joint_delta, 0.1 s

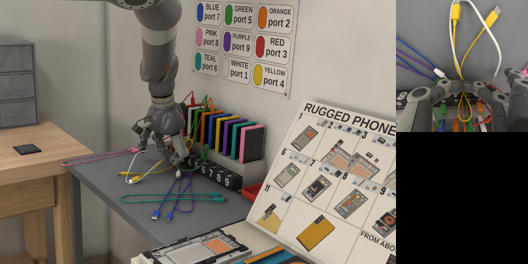R joints 54 84 59 95 96 -51 166, 678 -100 40, 28 6 -96, 27 95 14, 0, tips 0 -10 159, 30 101 173, 0 7 162, -30 110 169. Torso joints 926. Base. Camera -263 -810 473, 80 53 -29, 56 -83 4

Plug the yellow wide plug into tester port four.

Rt500504498i500501499m500492496r500501499 B500500500
